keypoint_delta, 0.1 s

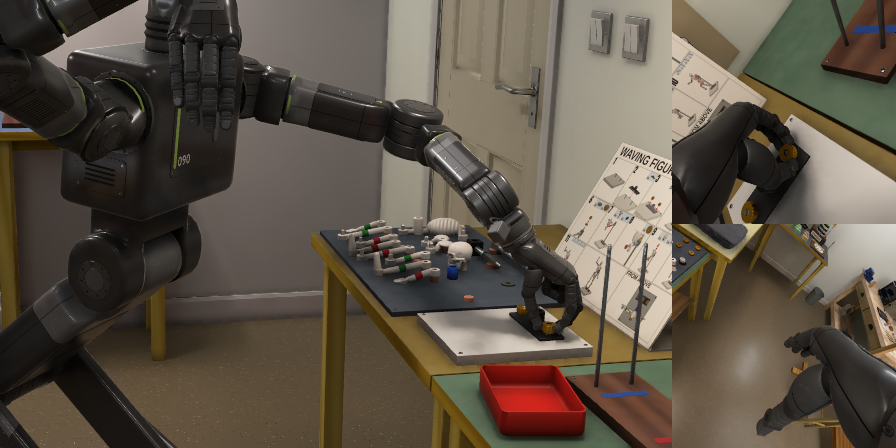R -123 187 1207, 0 100 0, 9 0 -100, 96, tips 15 -12 123, 21 106 124, 4 106 125, -13 107 122, -28 104 102. L 359 584 1652, 1 100 1, -98 1 19, 17, tips 15 -31 124, 24 -63 125, 6 -64 125, -10 -42 56, -22 -42 51. Base. Camera 617, 1 25 97, 100 -3 0

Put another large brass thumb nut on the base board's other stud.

R500501499 L501500499505501504494501498t499500500i500499500m500499500r500501500l501501501 B500500500
